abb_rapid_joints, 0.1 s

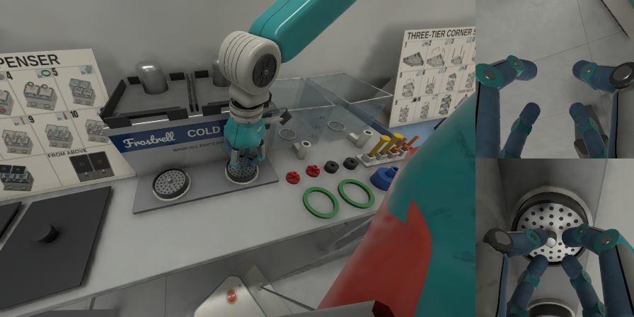R joints 64 55 -97 119 59 -64 -26, 332 -229 806, 3 -1 -100, -37 93 -2, 22, tips 0 -18 123, 18 0 123, 0 18 123, -18 0 123. L joints 93 105 -121 135 -99 57 -45, 272 429 943, 1 0 -100, 0 -100 0, 45, tips 0 30 123, 29 0 123, 0 -29 123, -29 0 123. Torso joints 500. Base. Head -40 47. Camera 137 -51 1093, 52 -44 -73, -64 -77 0
T_ROB_R: MoveAbsJ [64.0,54.9,-97.3,118.8,59.3,-63.7,-25.9], vmax, fine, tool0;
T_ROB_R: g_MoveTo 22.5;
T_ROB_R: Set_thumb [0.0,-17.8,123.1];
T_ROB_R: Set_index [17.8,0.0,122.7];
T_ROB_R: Set_middle [0.0,18.1,122.7];
T_ROB_R: Set_ring [-17.9,0.0,122.8];
T_ROB_L: MoveAbsJ [92.6,105.2,-120.7,134.9,-98.9,56.9,-44.7], vmax, fine, tool0;
T_ROB_L: g_MoveTo 45.2;
T_ROB_L: Set_thumb [0.0,29.6,123.2];
T_ROB_L: Set_index [29.1,0.0,122.9];
T_ROB_L: Set_middle [0.0,-29.1,122.9];
T_ROB_L: Set_ring [-29.1,0.0,122.9];
Set_torso [500.1];
Set_base [0.0,0.0,0.0];
Set_head [-39.7,47.0];

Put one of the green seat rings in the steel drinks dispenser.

T_ROB_R: MoveAbsJ [63.2,56.2,-97.3,125.8,56.5,-66.5,-20.1], vmax, fine, tool0;
T_ROB_R: g_MoveTo 43.3;
T_ROB_R: Set_thumb [0.0,-30.8,123.0];
T_ROB_R: Set_index [30.8,0.0,122.7];
T_ROB_R: Set_middle [0.0,31.1,122.7];
T_ROB_R: Set_ring [-30.9,0.0,122.8];
T_ROB_L: g_MoveTo 46.1;
T_ROB_L: Set_index [29.7,0.0,122.6];
T_ROB_L: Set_middle [0.0,-29.6,122.6];
T_ROB_L: Set_ring [-29.6,0.0,122.6];
